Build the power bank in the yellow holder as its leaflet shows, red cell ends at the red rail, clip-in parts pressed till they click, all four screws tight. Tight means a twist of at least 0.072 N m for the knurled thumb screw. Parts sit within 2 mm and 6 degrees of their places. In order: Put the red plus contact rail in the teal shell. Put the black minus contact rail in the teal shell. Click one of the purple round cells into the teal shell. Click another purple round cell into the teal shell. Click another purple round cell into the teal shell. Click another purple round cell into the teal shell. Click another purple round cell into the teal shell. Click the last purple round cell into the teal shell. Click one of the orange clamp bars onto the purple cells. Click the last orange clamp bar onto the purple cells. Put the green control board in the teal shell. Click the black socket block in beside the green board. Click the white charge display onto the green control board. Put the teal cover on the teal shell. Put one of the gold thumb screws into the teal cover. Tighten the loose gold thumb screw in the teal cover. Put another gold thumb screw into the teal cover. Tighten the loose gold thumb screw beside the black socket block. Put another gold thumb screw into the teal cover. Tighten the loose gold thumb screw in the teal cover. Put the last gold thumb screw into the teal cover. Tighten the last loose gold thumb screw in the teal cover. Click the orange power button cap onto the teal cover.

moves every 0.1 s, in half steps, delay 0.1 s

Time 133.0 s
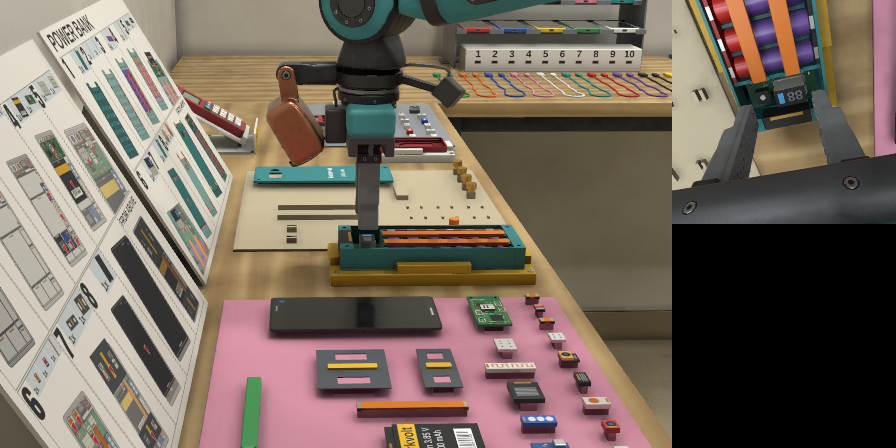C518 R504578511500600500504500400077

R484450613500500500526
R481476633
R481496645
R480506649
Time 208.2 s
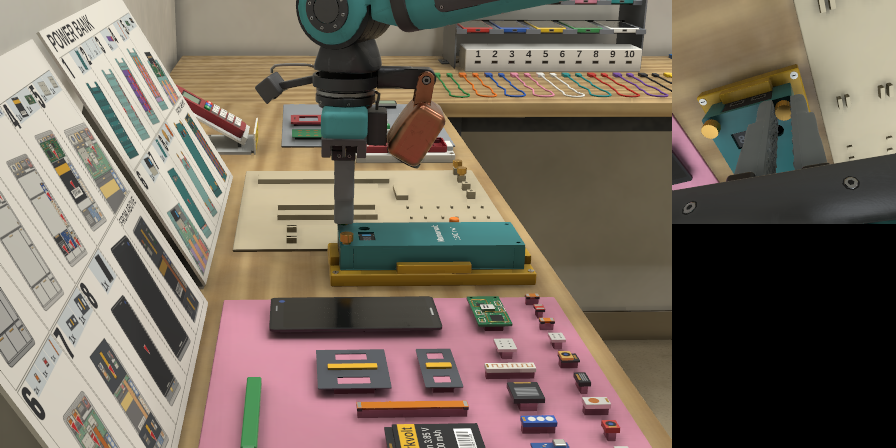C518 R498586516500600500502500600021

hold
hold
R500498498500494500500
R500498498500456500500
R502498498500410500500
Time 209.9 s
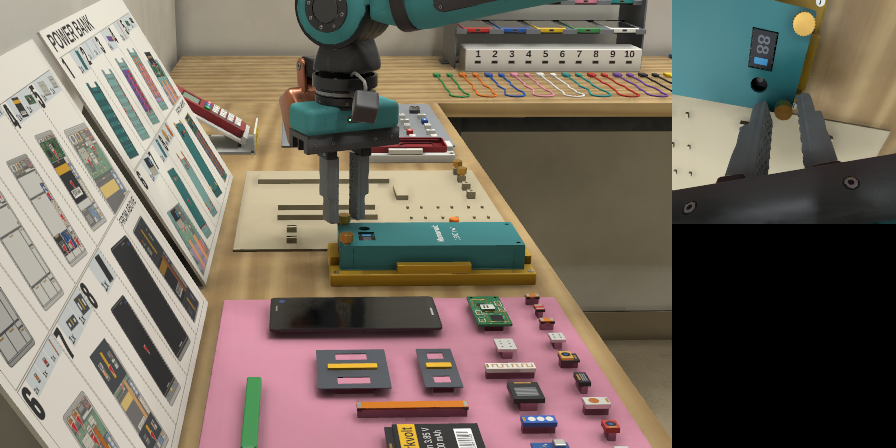C518 R498586516500600500429500429021

R501498499500346500500
R502498499501346502500
R501496497501346502500
R502496498500346502500
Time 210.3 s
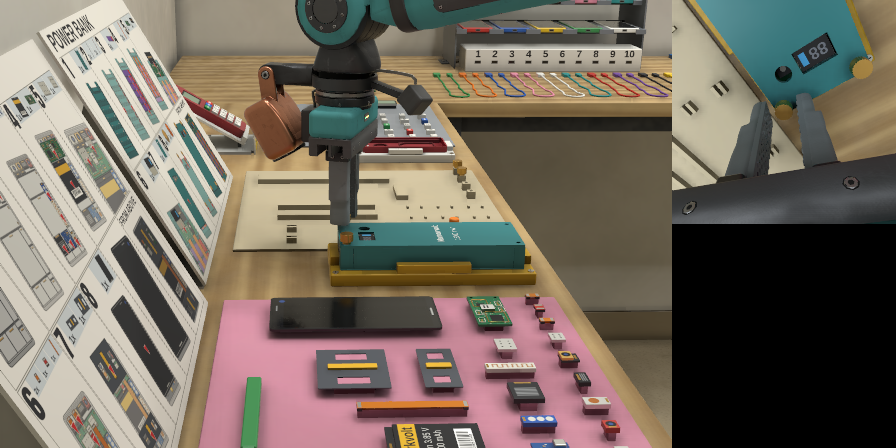C518 R498586516500600500492500400021

R502496498500344500500
R502498498500344500500
R501498498500344500500
R501498498500346500500
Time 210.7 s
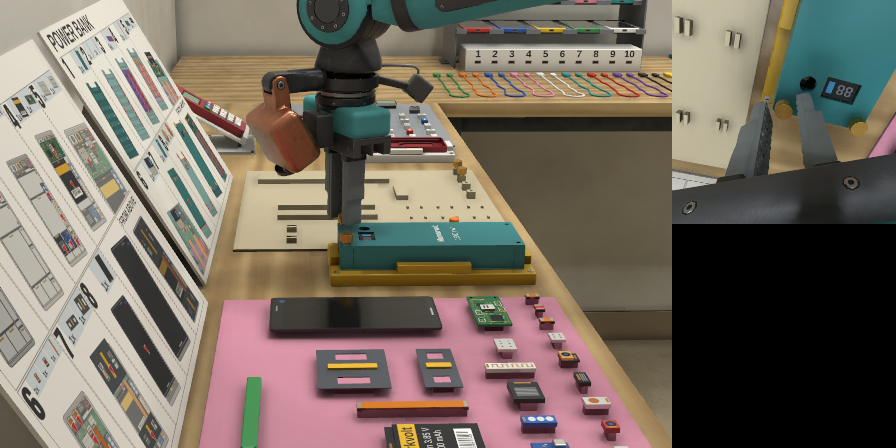C518 R498586516500600500568500426021

R501498499500346500500
R501498497500346500500
R501498497500346500500
R502496498500346500500
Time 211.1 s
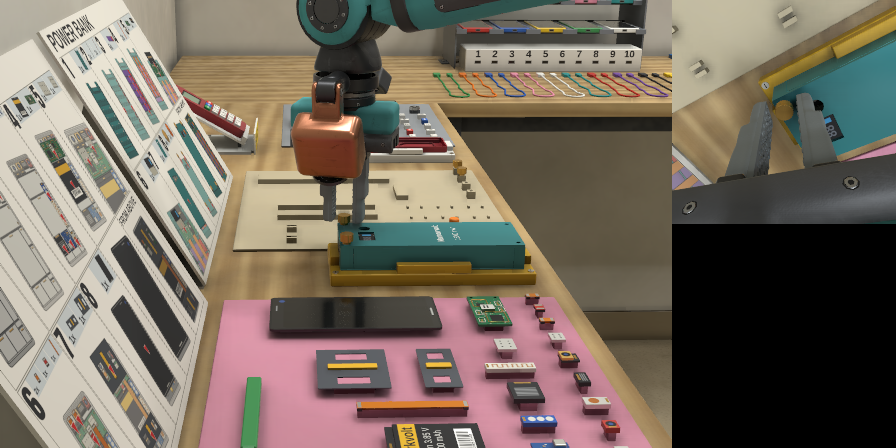C518 R498586516500600500600500499021

R502496498502374500500
R502496499502416501479
hold
hold
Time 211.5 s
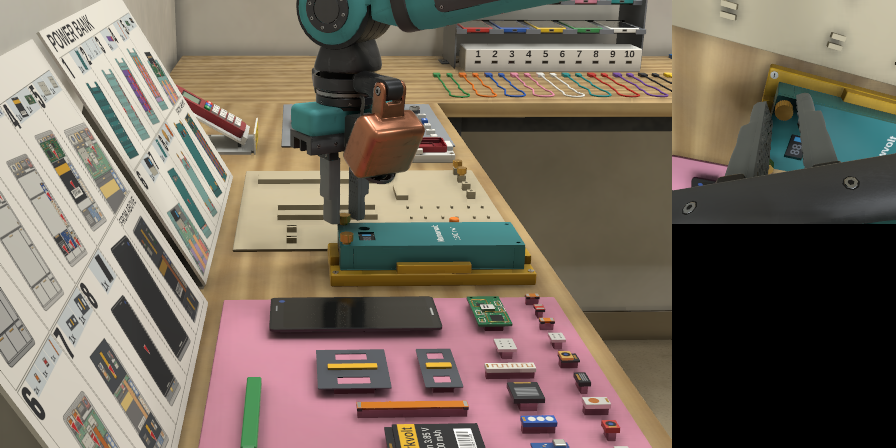C518 R498586516500600500581500558013

hold
hold
R501498498500528500500
R501498498500572500500
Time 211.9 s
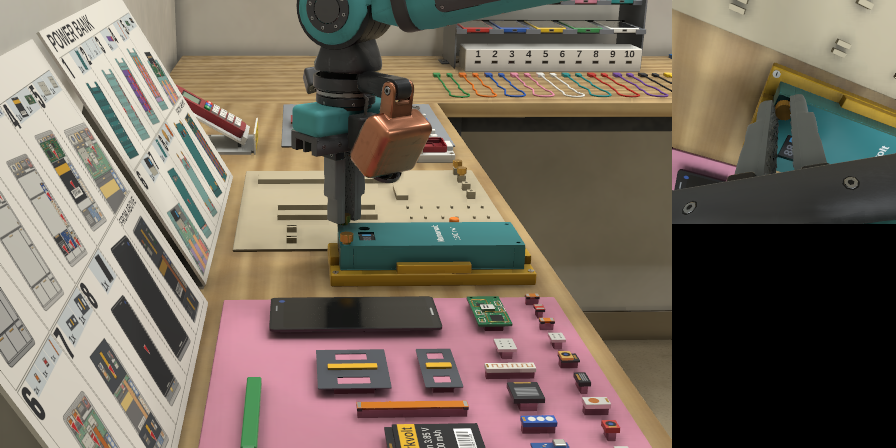C518 R498586516500600500580500560012

R501498498500614500500
R501498498500640500500
R501498496500650500500
R500498498500654500500
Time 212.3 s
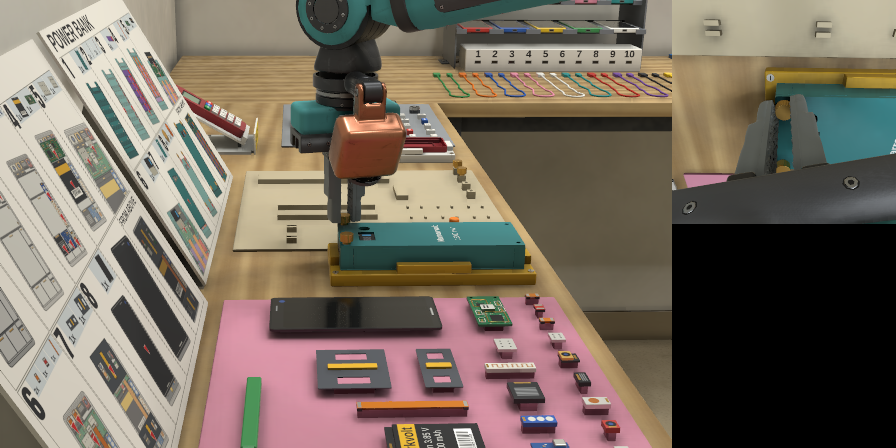C518 R498586516500600500600500510012

R502498498500654500500
R502498498500654500500
R501498497500654500500
R500498497500656500500
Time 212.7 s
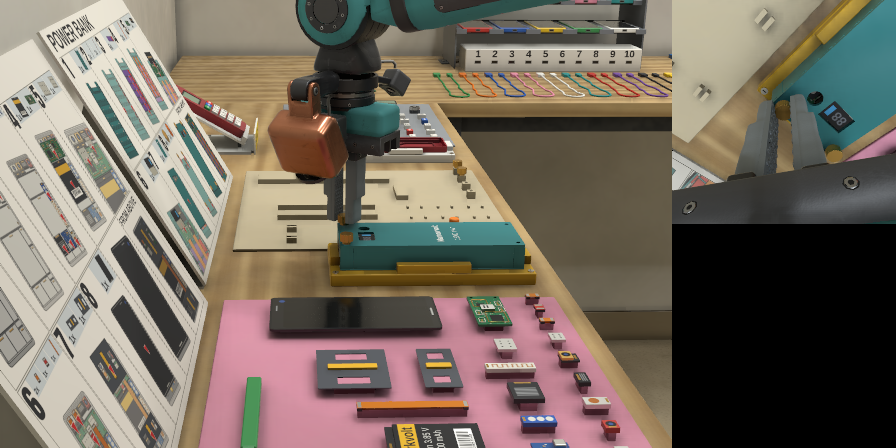C518 R498586516500600500575500434012

R501498499500656500500
R501498498500656500500
R501498498500654500500
R502498498500654500500
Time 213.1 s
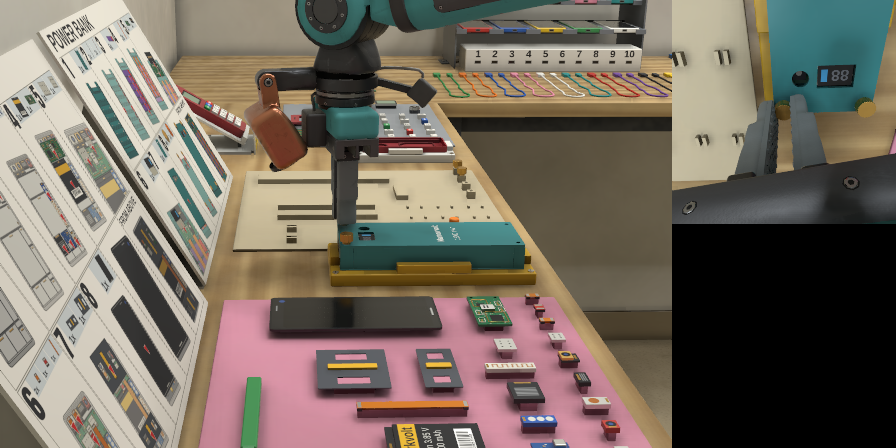C518 R498586516500600500503500400012

R502498498500654500500
R501498498500654500500
R501498497500656500500
R502496499500656500500
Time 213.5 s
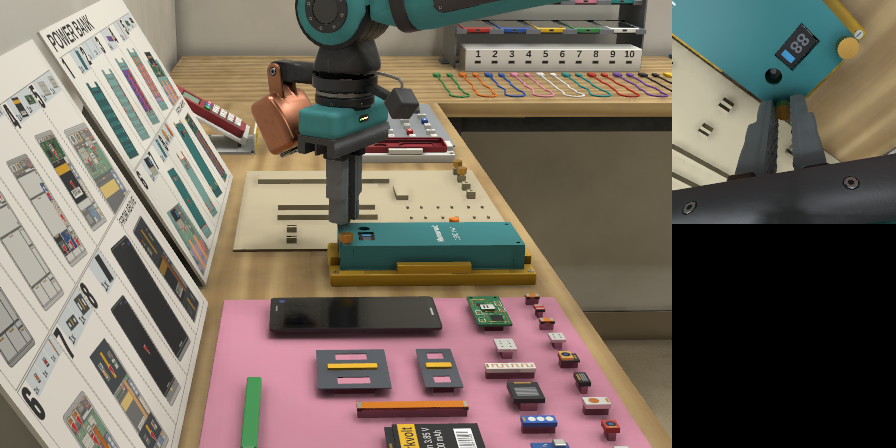C518 R498586516500600500430500429012

R501496498500656500500
R501496498500654500500
R501496498500654500500
R502496498500654500500
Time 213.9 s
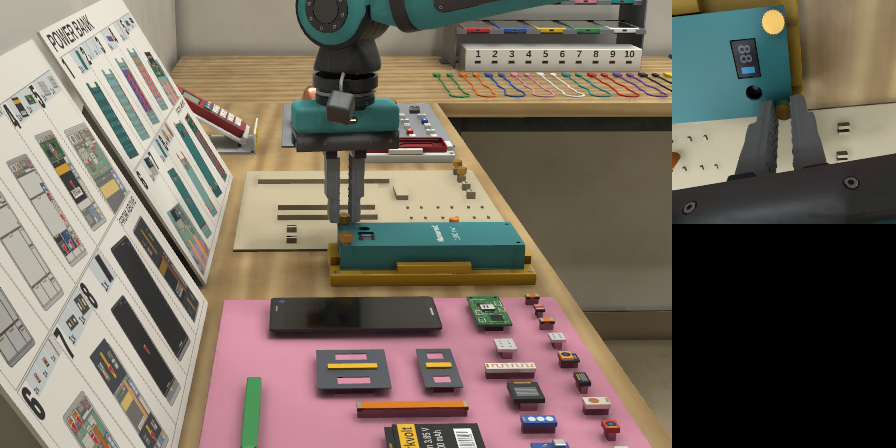C518 R498586516500600500400500503012

R502496498500656500500
R501496497500656500500
R501496497500656500500
R503496497500654500500
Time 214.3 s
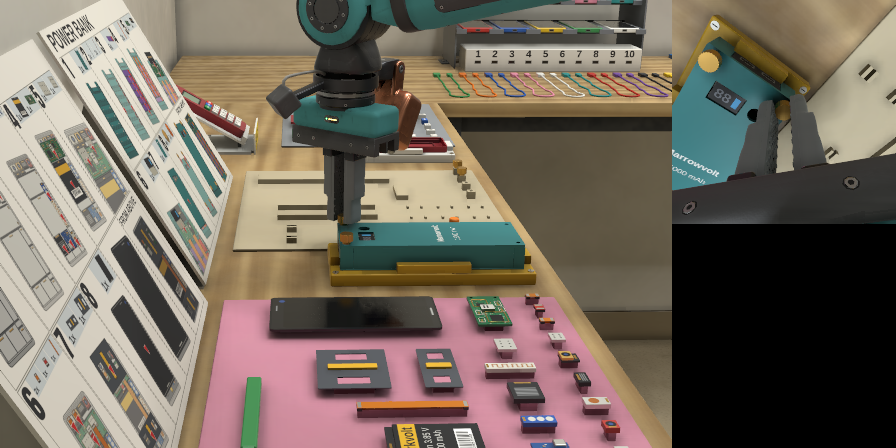C518 R498586516500600500442500581012

R502496497500640500500
R502496496500600500500
hold
hold
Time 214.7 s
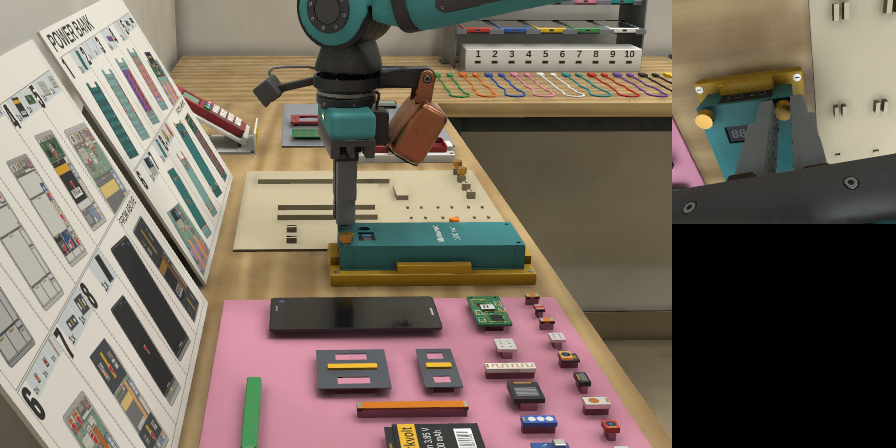C518 R498586516500600500496500600012

R502496498500508500500
hold
hold
hold
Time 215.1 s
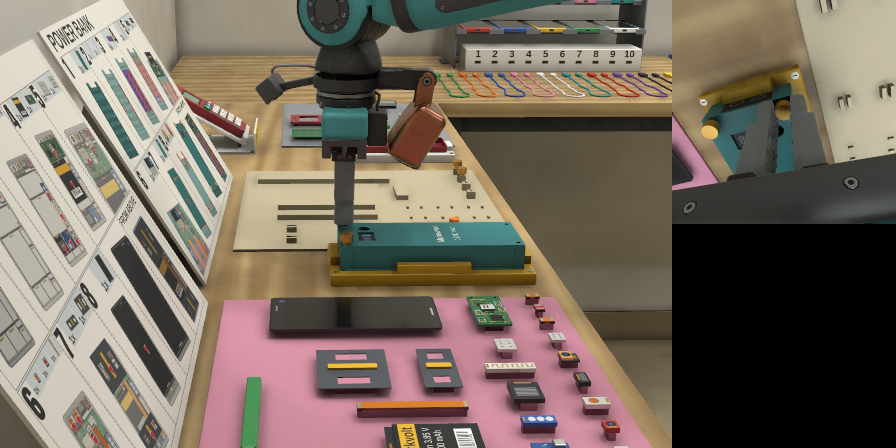C518 R498586516500600500502500600012

R502496498500500500510
R502496498500500500509
hold
hold
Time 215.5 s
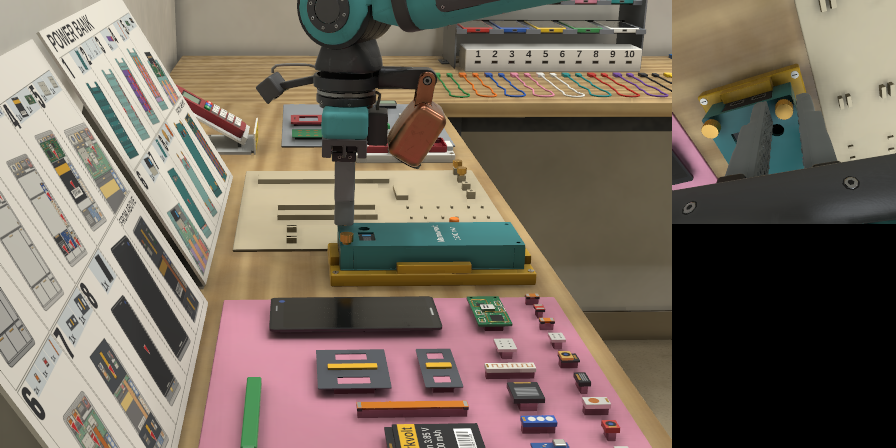C518 R498586516500600500503500600021

R500498498500486500500
R500498498500446500500
R500498498500402500500
R502498498500370500500
R502498498500354500500
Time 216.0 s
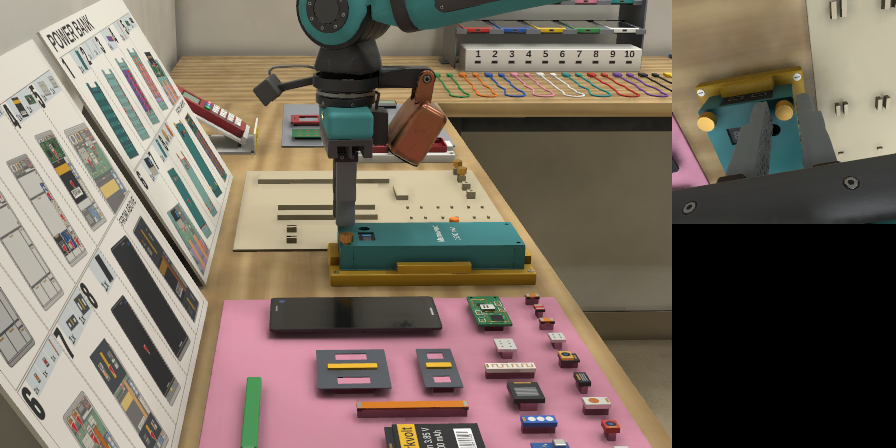C518 R498586516500600500474500596021

R503498499502348501500
R501498498502346501500
R501496499501346501500
R500496497500346500500
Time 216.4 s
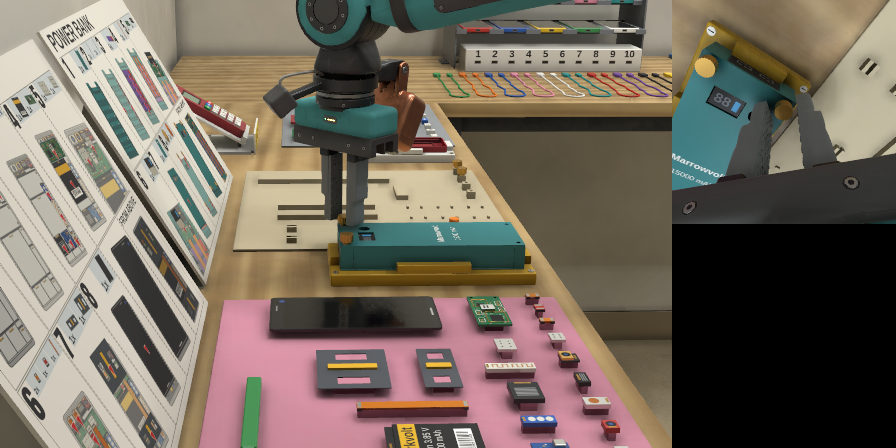C518 R498586516500600500413500549021

R501496497500346500500
R502498498500344500500
R502498498500344502500
R502498498500344502500
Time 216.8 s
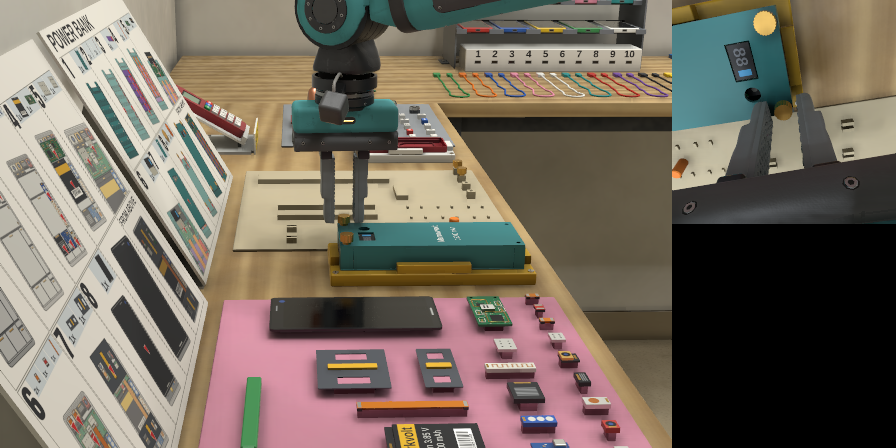C518 R498586516500600500405500470021

R503496499501346503500
R501496498502346501500
R501496499501346501500
R501498497500346500500
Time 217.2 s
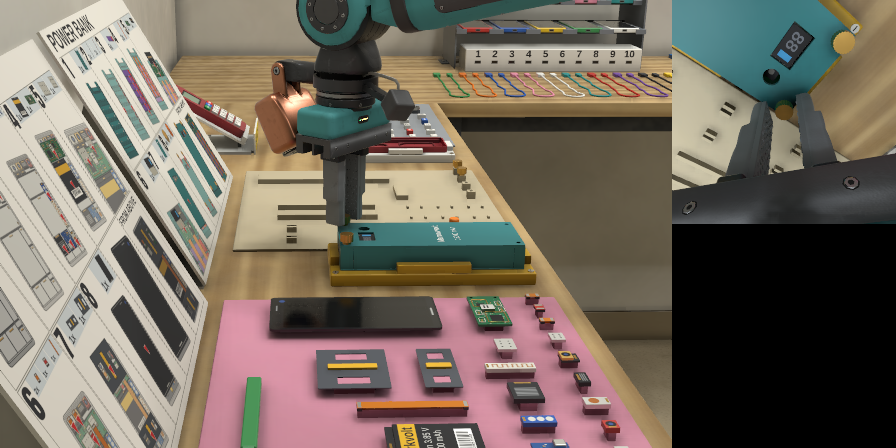C518 R498586516500600500466500406021

R501498497500346500500
R502498498500346500500
R502498498500346500500
R502498499500346500500
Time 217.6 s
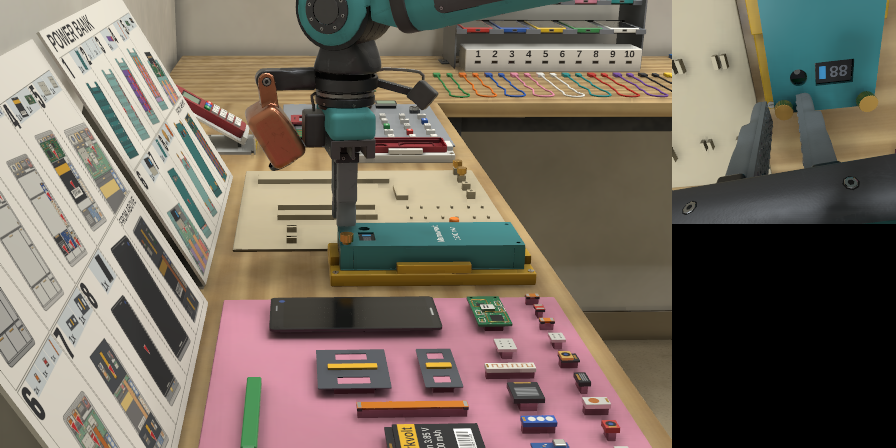C518 R498586516500600500536500407021

R501498498500346500500
R501498498500358500500
R502496499500398500500
R502496499500442500479
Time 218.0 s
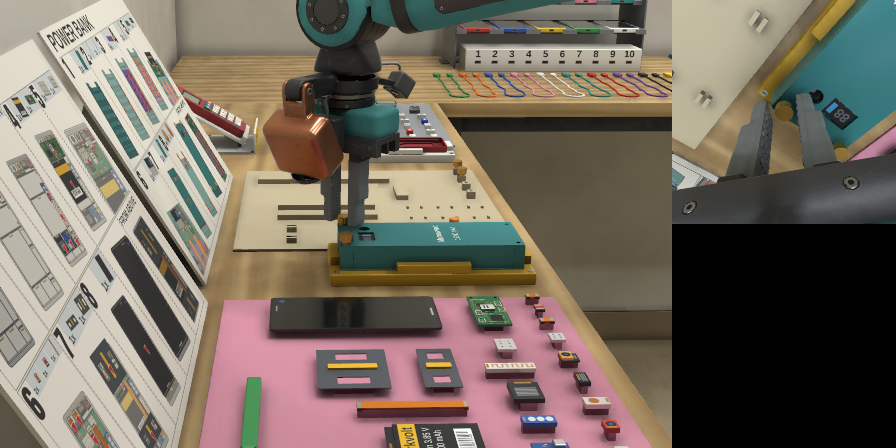C518 R498586516500600500591500459021

hold
hold
hold
R501498498500514500500
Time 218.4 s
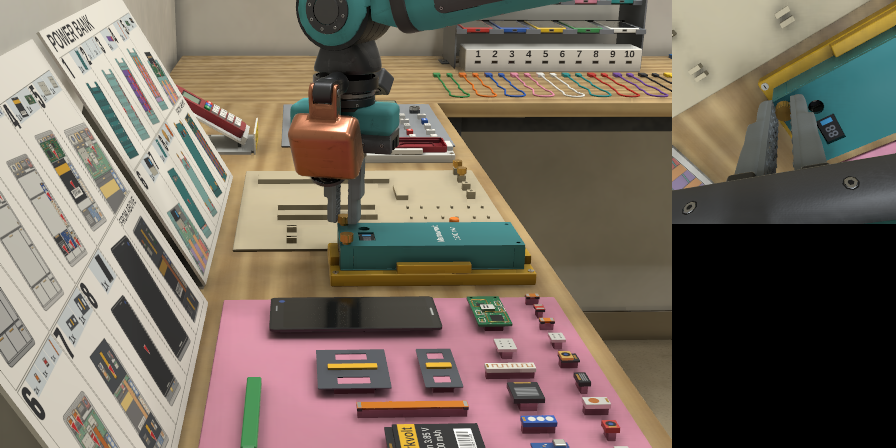C518 R498586516500600500597500476012

R501498498500554500500
R501498498500598500500
R501498497500632500500
R501498497500646500500
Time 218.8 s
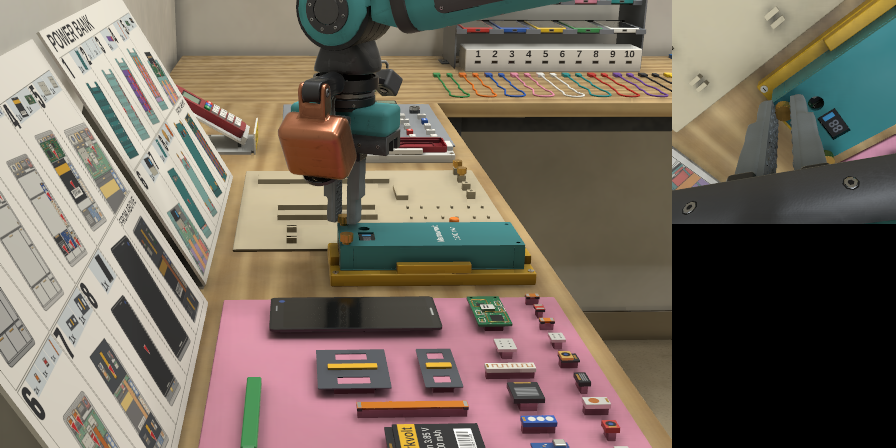C518 R498586516500600500586500448012

R500498497500652500500
R501498499500654500500
R501496498500654500500
R501496498500654500500
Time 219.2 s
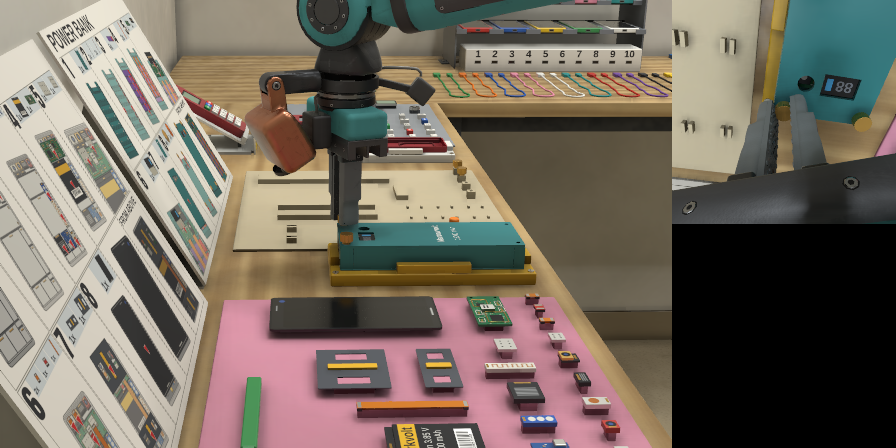C518 R498586516500600500513500401012

R500496498500654500500
R500496498500654500500
R501496498500654500500
R502496499500654500500
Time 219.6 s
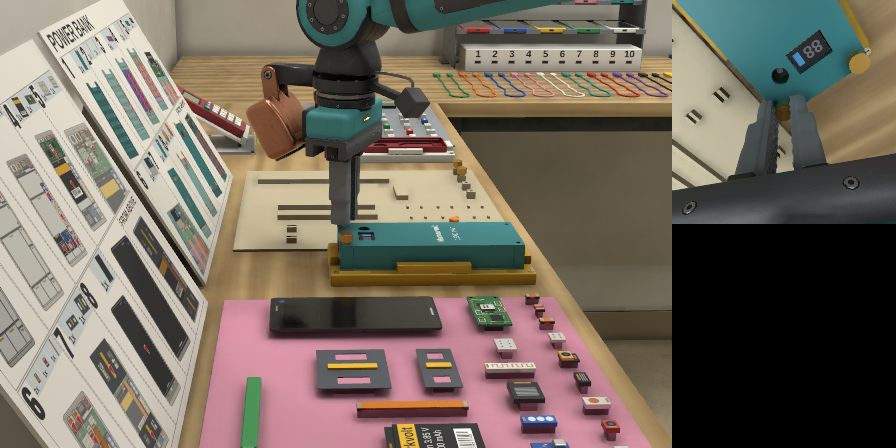C518 R498586516500600500437500422012

R502496499500654500500
R501496498500654500500
R501496498500654500500
R501496498500654500500
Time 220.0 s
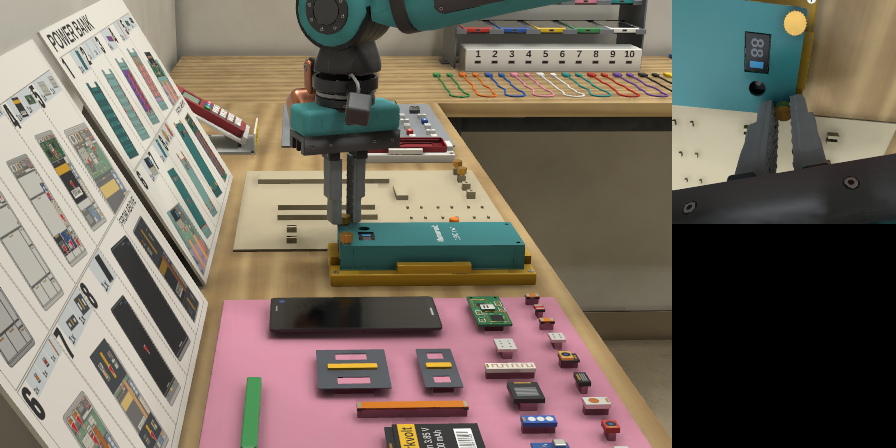C518 R498586516500600500402500482012

R502496498500656500500
R502496498500656500500
R501496497500654500500
R502496499500634500500
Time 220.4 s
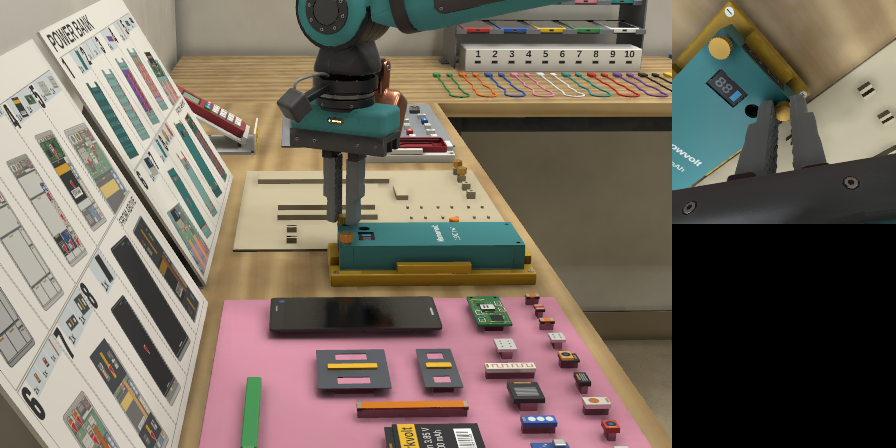C518 R498586516500600500420500560012

R501496499500592500500
hold
hold
hold
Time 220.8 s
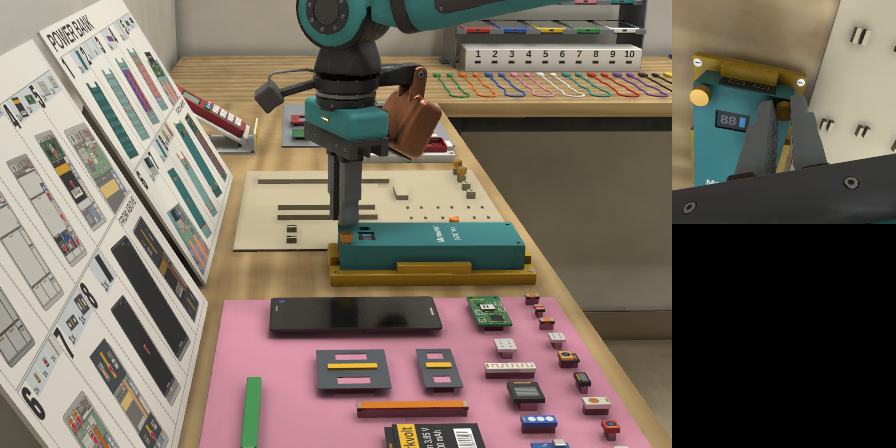C518 R498586516500600500457500590012

hold
hold
R502496496500500500512
hold
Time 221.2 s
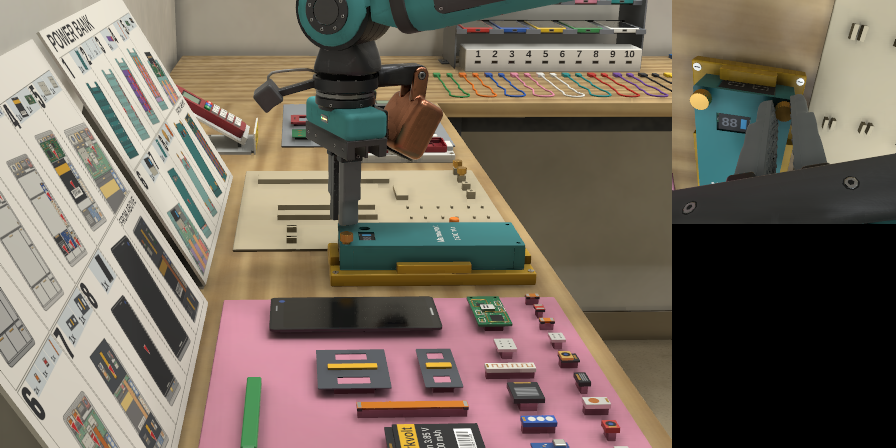C518 R498586516500600500458500591024

hold
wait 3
R503484499
R504468502500498500500
R508440510500490500500
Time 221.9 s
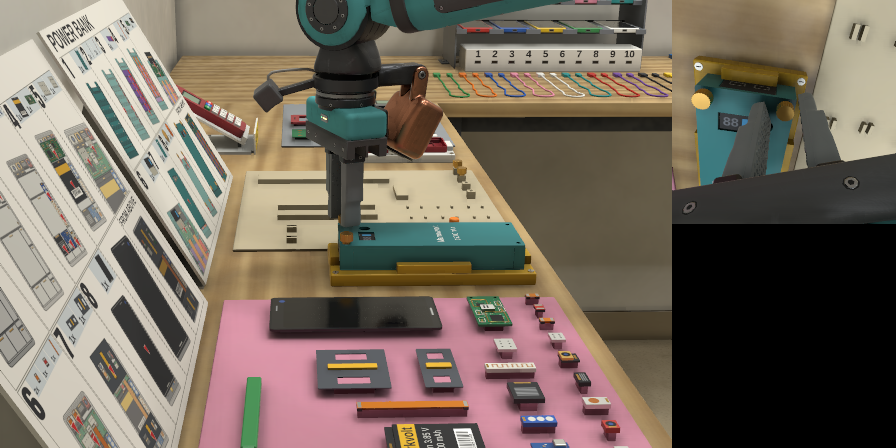C518 R498586516500600500458500591024

R517420525500476500500
R531416552500452500500
R545428579500428500500
R558454606502406501500
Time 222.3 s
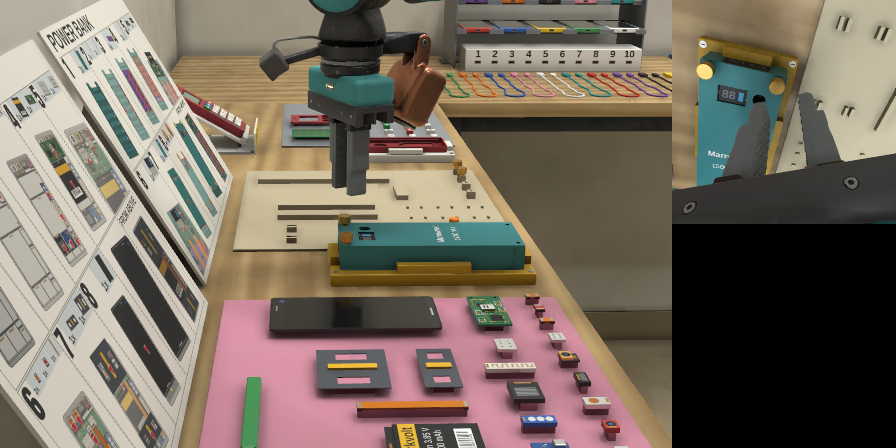C518 R501575521500600500445500584024

R568478621502392501500
R572496631501384501500
R576506634500380500500
R575510635500378500500
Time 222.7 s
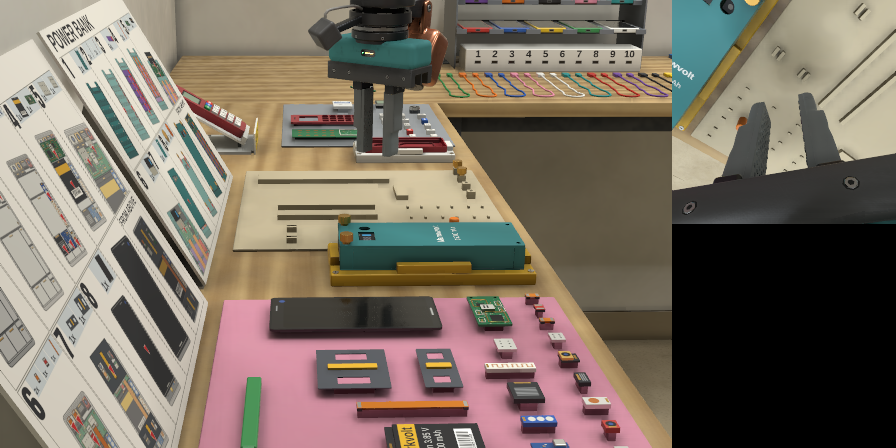C518 R510571539500600500409500542024

R576512634502378499500
R576510634502378502500
R577510633502378502500
R576510634502378500500
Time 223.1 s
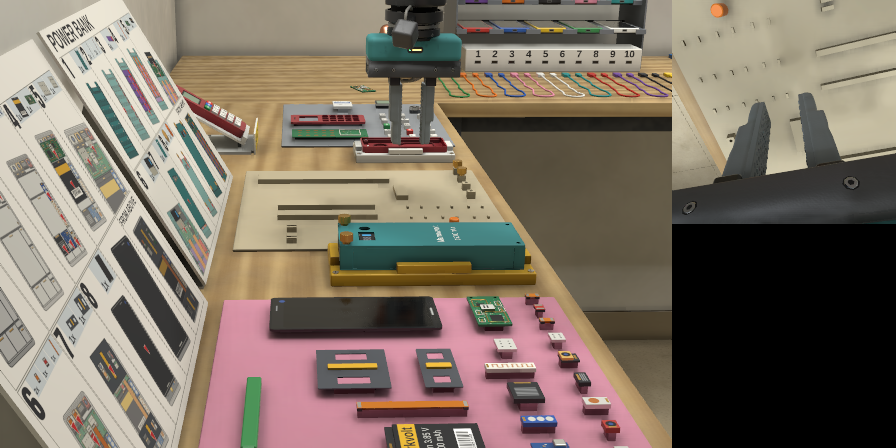C518 R522573560500600499402500480024

R575514635502380501500
R571522629502382501500
R568532623502390501500
R558548605503406500500
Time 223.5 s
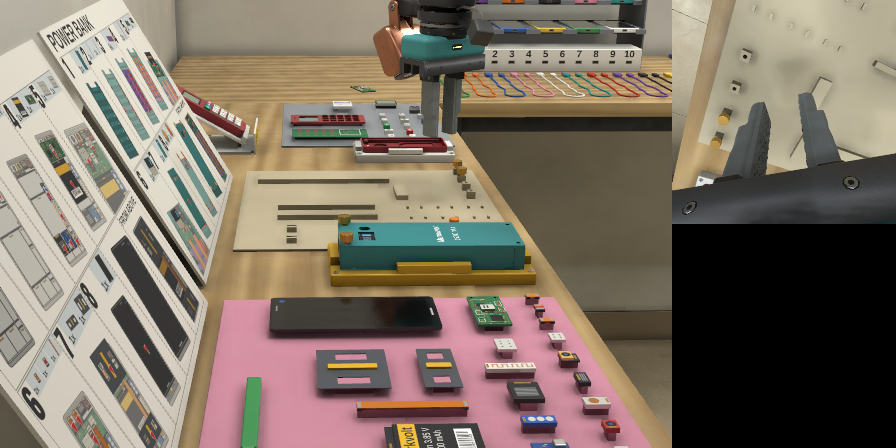C518 R533576580500600499433499426024

R548556584502424499500
R534552557502446499500
R523540536500464500500
R513522518500480500500
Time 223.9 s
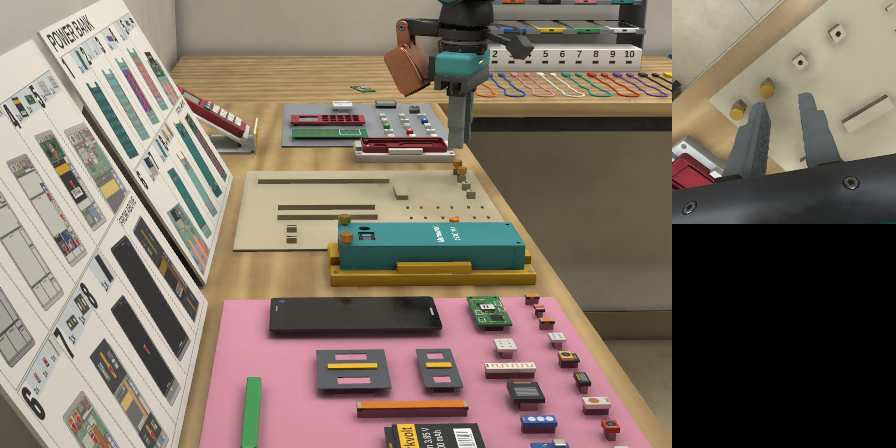C518 R539585593500600500467500405024

hold
hold
hold
hold
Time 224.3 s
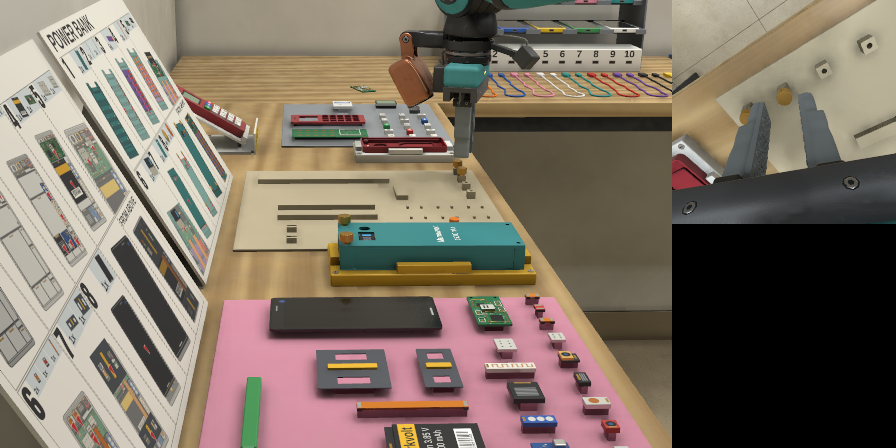C518 R541587595500600500473500404024

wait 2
R501502498
R501510498
R501518498
R501526498
R501526498
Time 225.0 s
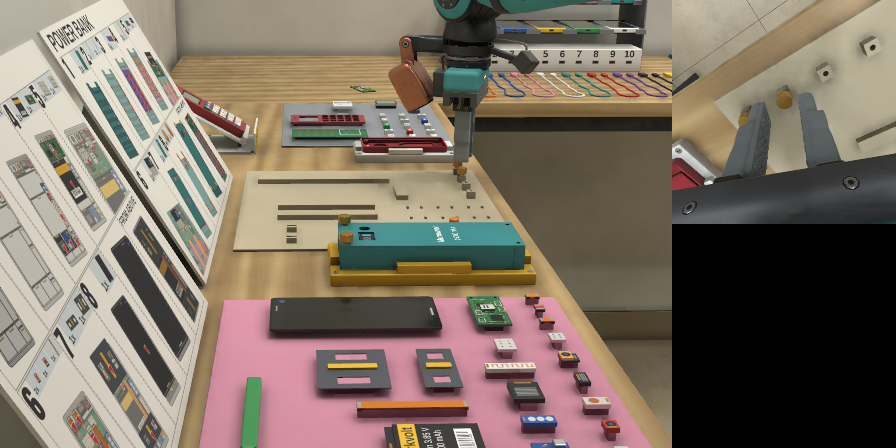C518 R541590595500600500473500404024

R501524498
R501516498
hold
hold
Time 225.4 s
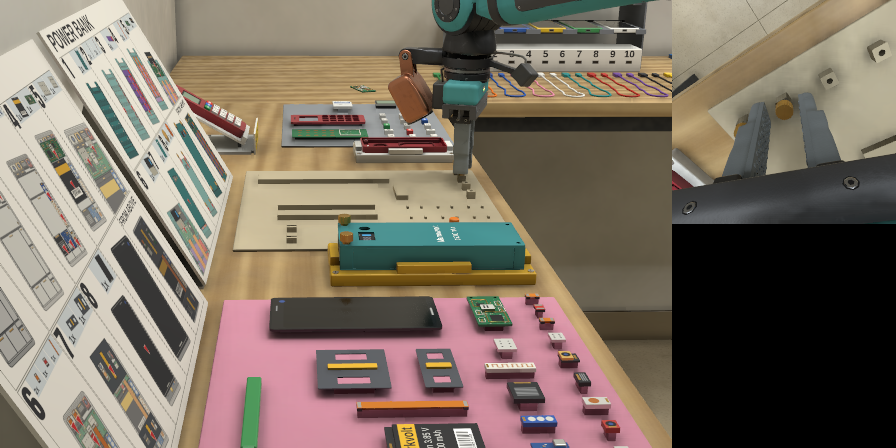C518 R541593595500600500473500404024

R501498498
R501498498502500499476
hold
hold
